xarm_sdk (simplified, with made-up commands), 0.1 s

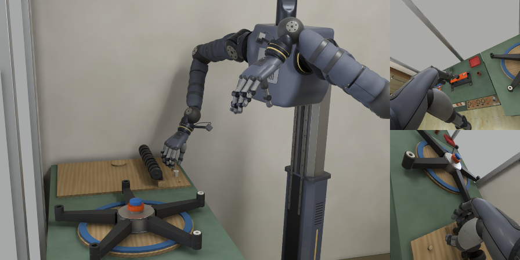R 296 -349 107, 10 -6 -99, 90 43 6, 35, tips 15 22 125, 21 71 126, 4 72 126, -13 72 122, -28 74 110. L 439 330 509, 0 0 -100, -100 0 0, 96, tips 15 12 123, 21 -106 124, 4 -106 125, -13 -107 122, -28 -104 102. Base. Camera 1241 1353 796, -50 -82 -27, -86 52 2
right.set_servo_cartesian([296.0, -348.9, 106.9, 176.5, 5.5, 115.3])
right.set_gripper_position(306)
right.move_thumb(14.9, 22.0, 124.6)
right.move_index(21.0, 71.3, 125.8)
right.move_middle(4.3, 71.8, 125.8)
right.move_ring(-12.6, 72.1, 121.6)
right.move_little(-27.9, 74.3, 109.5)
left.set_servo_cartesian([439.5, 329.8, 508.8, 180.0, 0.0, -90.0])
left.set_gripper_position(850)
left.move_thumb(15.1, 12.0, 123.1)
left.move_index(21.1, -105.7, 124.2)
left.move_middle(4.0, -106.2, 125.3)
left.move_ring(-12.6, -106.9, 121.5)
left.move_little(-28.2, -104.4, 102.2)
base.move(0.0, 0.0, 0.0)

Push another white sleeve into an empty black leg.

right.set_servo_cartesian([271.8, -401.5, 103.9, 176.5, 6.2, 108.8])
right.move_thumb(14.8, 22.1, 124.6)
right.move_middle(4.4, 71.7, 125.7)
right.move_ring(-12.6, 72.5, 121.6)
right.move_little(-27.8, 74.5, 109.5)
left.set_servo_cartesian([439.6, 329.9, 508.8, 180.0, 0.0, -90.0])
left.move_thumb(15.0, 12.0, 123.1)
base.move(0.1, 0.0, 0.0)
